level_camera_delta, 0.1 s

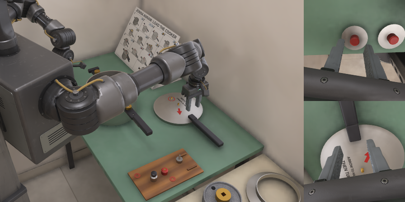R 212 899 1104, 0 100 0, -83 1 -55, 42. L -363 939 1223, 0 100 0, 29 0 -96, 34. Base. Camera 988, 2 62 78, 100 -3 0

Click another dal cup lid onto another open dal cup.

R500500500 L501522500500501500500 B500500500
